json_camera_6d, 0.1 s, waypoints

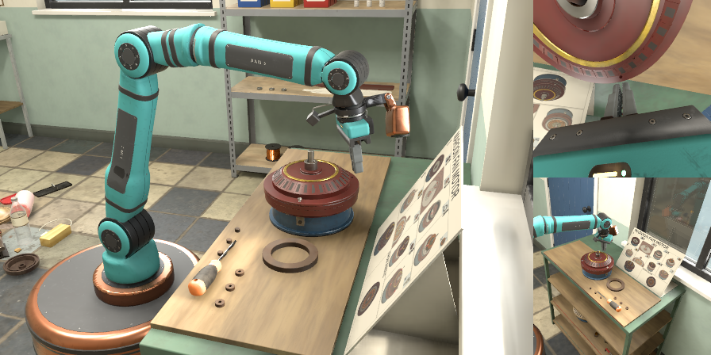R 211 -26 1228, 18 89 41, -13 -39 91, 4. Base. Camera 620, -4 -91 -41
{"arm": {"position": [0.211, -0.026, 1.228], "rotation": [-0.974, 0.220, -0.044, -0.130, -0.394, 0.910], "gripper": 0.004}, "base": [0.000, 0.000, 0.000]}

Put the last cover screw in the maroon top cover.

{"arm": {"position": [0.237, -0.022, 1.231], "rotation": [-0.974, 0.182, 0.131, 0.055, -0.371, 0.927], "gripper": 0.007}, "base": [0.000, 0.000, 0.000]}
